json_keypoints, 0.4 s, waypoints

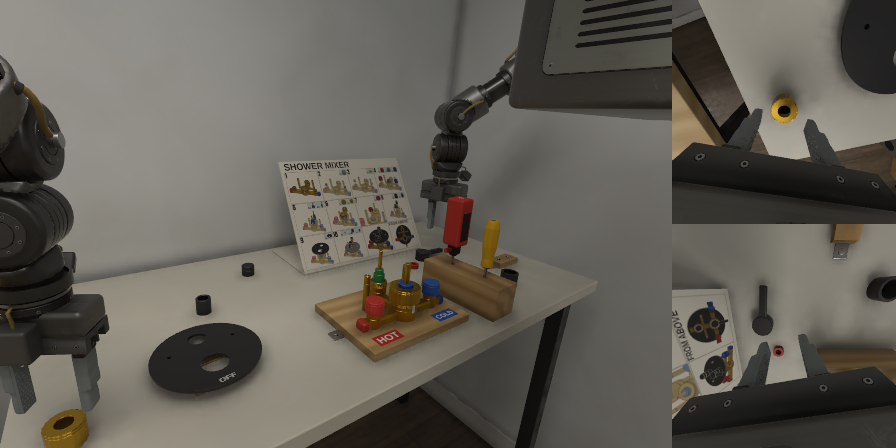R 540 -259 112, 0 0 -100, -97 -26 0, 40. L 376 571 65, 0 0 -100, -48 -88 0, 59. Base. Camera -74 506 386, 79 -54 -29, -56 -83 4
{"right": {"points": [539.7, -259.4, 232.4, 568.7, -251.7, 112.4, 510.5, -267.3, 112.5]}, "left": {"points": [376.1, 571.5, 184.9, 356.8, 536.6, 65.0, 394.6, 606.0, 64.8]}, "base": [0.0, 0.0, 0.000]}

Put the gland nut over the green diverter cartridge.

{"right": {"points": [539.5, -260.1, 232.2, 568.7, -252.3, 112.2, 510.5, -267.9, 112.2]}, "left": {"points": [377.7, 570.6, 142.2, 358.4, 535.6, 22.3, 396.2, 605.1, 22.1]}, "base": [-0.1, 0.0, 0.000]}
